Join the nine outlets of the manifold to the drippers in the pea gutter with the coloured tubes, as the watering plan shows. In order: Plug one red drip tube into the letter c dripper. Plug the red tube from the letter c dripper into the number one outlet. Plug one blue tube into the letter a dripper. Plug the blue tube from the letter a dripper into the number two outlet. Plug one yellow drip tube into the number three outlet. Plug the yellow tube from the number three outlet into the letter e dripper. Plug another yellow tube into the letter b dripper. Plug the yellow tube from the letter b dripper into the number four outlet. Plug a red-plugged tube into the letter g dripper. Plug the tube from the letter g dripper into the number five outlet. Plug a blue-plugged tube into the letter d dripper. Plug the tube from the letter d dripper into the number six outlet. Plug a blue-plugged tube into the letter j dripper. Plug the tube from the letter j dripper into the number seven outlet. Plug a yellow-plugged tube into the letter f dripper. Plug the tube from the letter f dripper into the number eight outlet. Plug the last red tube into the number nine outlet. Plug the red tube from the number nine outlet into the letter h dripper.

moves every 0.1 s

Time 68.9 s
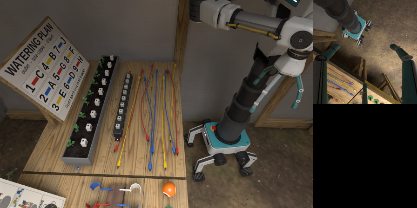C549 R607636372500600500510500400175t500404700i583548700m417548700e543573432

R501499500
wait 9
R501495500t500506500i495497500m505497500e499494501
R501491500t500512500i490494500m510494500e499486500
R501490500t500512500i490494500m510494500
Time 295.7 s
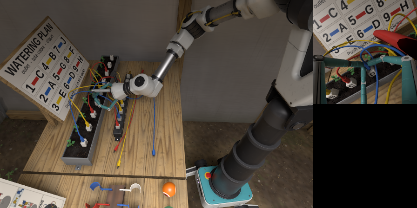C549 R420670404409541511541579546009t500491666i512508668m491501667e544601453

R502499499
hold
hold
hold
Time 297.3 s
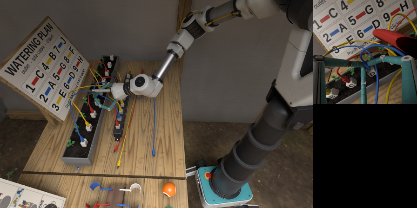C549 R420670404409541511541579546009t500491666i512508668m491501667e544601453

R501501499t500506497i487492493m510499495
R501503499t500509495i484490490m513497492
R501505499
R501507499
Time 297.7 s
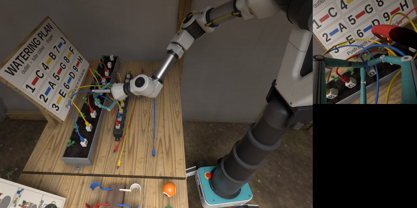C549 R420670404409541511541579546007t500492664i512508668m492499666e544602453

R502509499
R503509499
R503509500
R502508499
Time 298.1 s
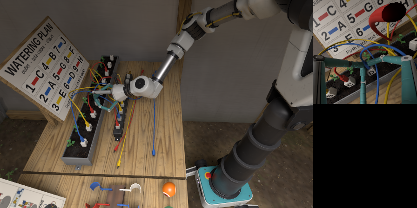C549 R420672404409541511541579546007t500492664i512507668m492499666e544603452

R501506498
R501505499
R500505499
R501505500
R502505501t500507497i484491491m510500494
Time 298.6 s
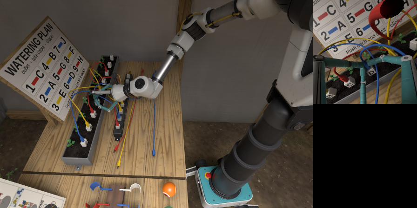C549 R420672404409541510541579546007t500492664i512507668m493498665e544603452

Rt500504499i488493494m507502497
R502505500t500501501i492496496m503504499
hold
hold
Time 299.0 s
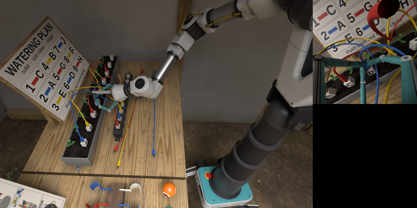C549 R420672404409541510541579546008t500490665i512506668m492498666e544603452

R501500499
R501497499t500503500i491495496m504502499
R501496499t500500501i494497497m501504499
R501495499t500494501i501501498m495507500
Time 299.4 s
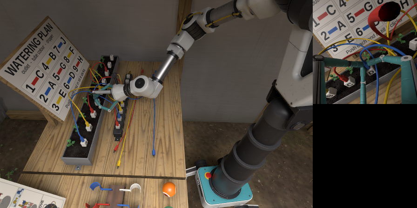C549 R420672404409541510541579546008t500490666i512507669m491499666e544602452

R501494499t500490502i505503499m491510501
R501493499t500490502i505503499m492510502
R501493499t500495501i505503500m494507501
Rt500499500i503502500m496505501
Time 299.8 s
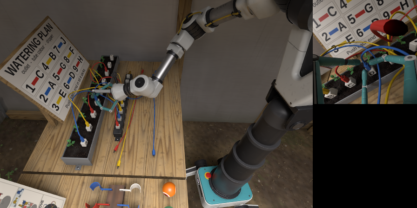C549 R420671404409541510541579546027t500480668i517510667m483510668e544602453

Ri502501500
hold
Rm500501500
Rm501500500
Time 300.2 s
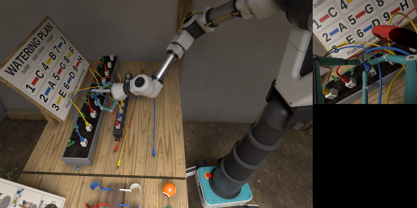C549 R420670404409541511541579546030t500480667i518511667m481512668e544602453

Ri500499500
Rm501499500
Rm501499500
Rm501499500
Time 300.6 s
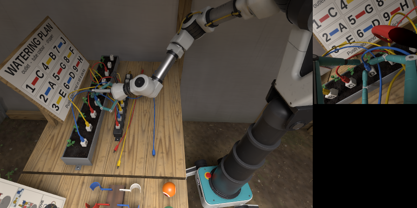C549 R420670404409541511541579546029t500480667i518510667m482511668e544602453

Ri499500501m501499500
hold
Rm500499500
hold
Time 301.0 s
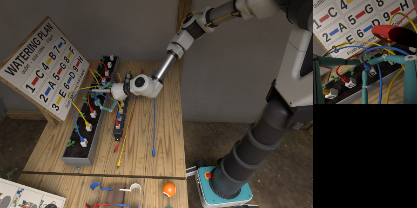C549 R420670404409541511541579546027t500480667i517510668m483510667e544602453

hold
hold
R504498499i500500499
R507497499
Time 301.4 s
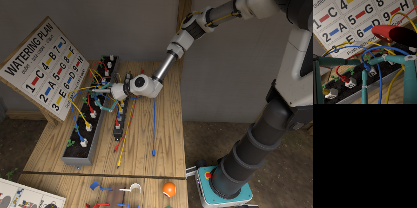C549 R420670404409541511541579546027t500480667i517510668m483510667e544602453

R512494498
R515491497
R517485497
R516478497
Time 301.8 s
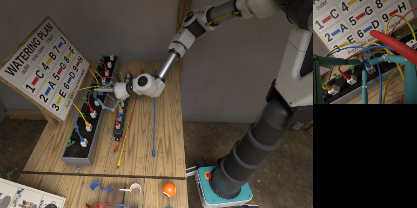C549 R423668404409541511541579546027t500480667i517510667m483510667e546601455

R513468498m500501500
R510459498
R508452498500500502500
R509449498500500504500
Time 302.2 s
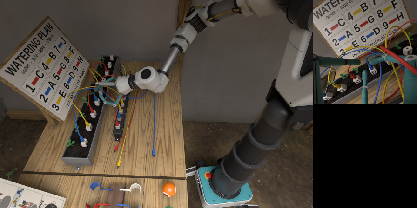C549 R427658403409540510540579546027t500480667i517510667m483510667e547597460

R509449498501500506500
R510451498501500507500
R509456498501500507500
R508462498501500506500m500499500e503487510
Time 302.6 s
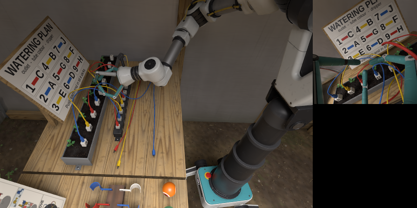C549 R429642403407534511535581547027t500480667i517510667m483510667e549592464

R505474499
hold
R502494499
hold
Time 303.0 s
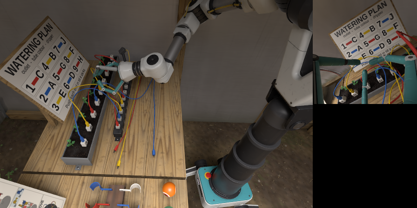C549 R430636403406531511533582547027t500480667i517510667m483510667e549590466

hold
hold
hold
hold
R517499495500496499500t500502500i498499500m502499500
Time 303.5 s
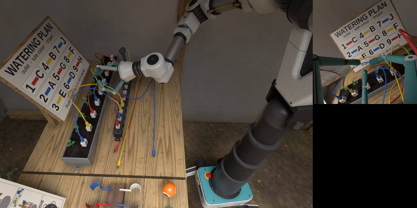C549 R430636403406531511532582547027t500480667i517510667m483510667e549590466

R535499491499492497500t500503499i497498499m503498499
R555500488500487494500t500502500i499499500m501500500
R567500488501483492500
R571503492504479491500
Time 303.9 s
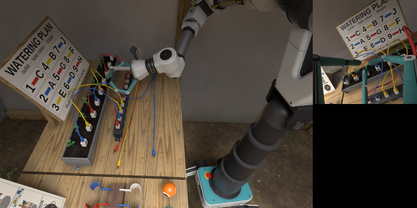C549 R446637399407537498531580552023t500482667i516509667m485509667e556585472

R570507499506476491500
R560516514512474491500
R548524528516473491500
R536531542520473492500
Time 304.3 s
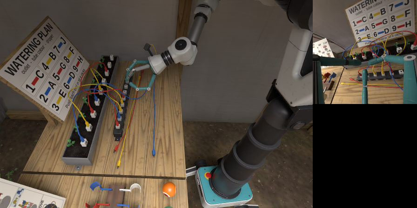C549 R464642402414547479522570568023t500482667i516509667m484509667e569571483

R529537550522473491500
R526539555522473490500
R524539556522473489500
R523536554520474488500
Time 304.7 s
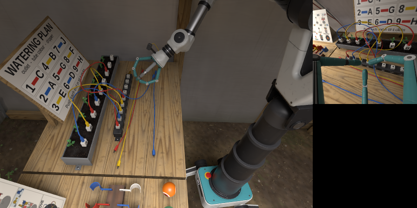C549 R473656418427561469505550586023t500482667i516509667m484509667e578558488

R521534551519477487500
R521533551518479485500
R520532554518480484500
R519529559518481483500
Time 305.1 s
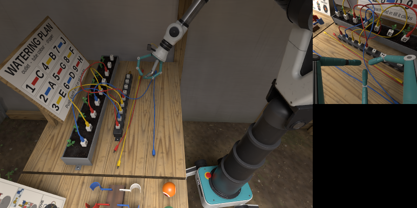C549 R481668435445577467490533594023t500482667i516509667m484509667e581553489

R518526565518483483500
R517524569518486483500
R517523572518488482500
R516522571518489480500
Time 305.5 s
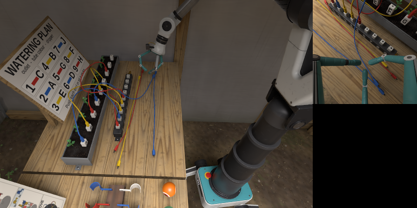C549 R488677458465591476479518596023t500482667i516509667m484509667e580552489

R516522570518490479500
R515522564518491479500
R513521557517493480500
R512520547515494482500
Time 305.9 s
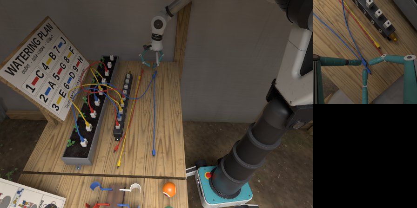C549 R494685479488599490472506596023t500482667i516509667m484509667e575558488

R509519537513496485500
R507515526509497489500
R505509514506498494500
R503503506
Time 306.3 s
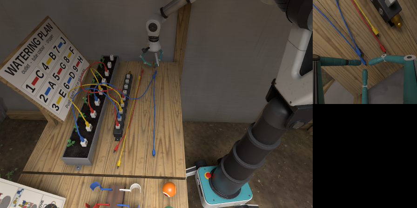C549 R496690488499600499470501595023t500482667i516509667m484509667e569564485

hold
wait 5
R501498498
hold
hold
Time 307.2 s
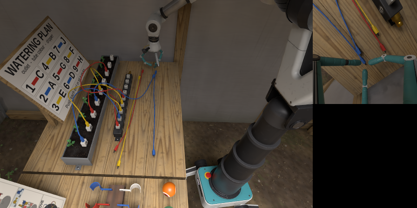C549 R497690488500600500469500595023t500482667i516509667m484509667e569564485

hold
R500501489500502500500
R499503478500504500500
R497509463
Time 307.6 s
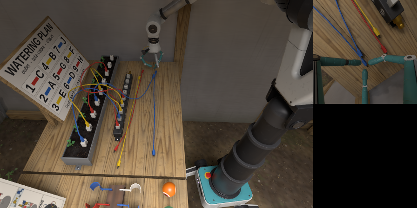C549 R496691485500600500471500596023t500482667i516509667m484509667e569564485

R495513454
R494518449
R494520451
R495522460
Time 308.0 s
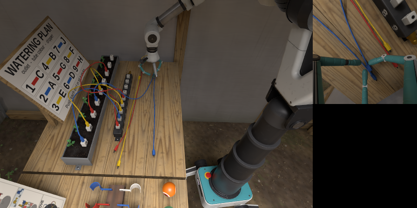C549 R494697470500600500473500596023t500482667i516509667m484509667e565569483

R497522471
R499520483
R500516492
R501511497
